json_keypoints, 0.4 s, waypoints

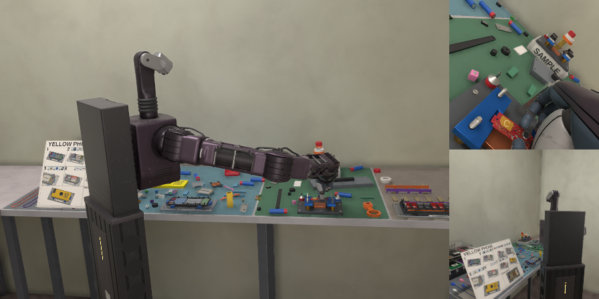R 578 -267 43, 5 7 -100, 66 75 9, 8, tips 14 21 91, 16 46 92, 5 37 57, -8 35 50, -18 34 45. Base. Camera -566 -1380 669, 53 81 -26, 82 -56 -5
{"arm": {"points": [572.1, -276.2, 162.3, 569.2, -277.8, 41.5, 587.6, -256.9, 44.0], "thumb": [13.5, 20.9, 91.1], "index": [16.0, 46.3, 91.6], "middle": [5.2, 36.6, 56.9], "ring": [-8.1, 35.2, 50.3], "little": [-17.6, 33.8, 45.4]}, "base": [0.0, 0.0, 0.000]}

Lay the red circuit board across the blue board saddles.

{"arm": {"points": [571.4, -286.1, 156.6, 571.7, -276.4, 36.4, 588.5, -259.3, 40.3], "thumb": [14.6, 23.4, 89.5], "index": [16.5, 42.5, 89.6], "middle": [5.2, 36.6, 57.5], "ring": [-8.3, 34.0, 51.4], "little": [-17.1, 33.3, 45.8]}, "base": [-0.2, 0.4, 0.000]}
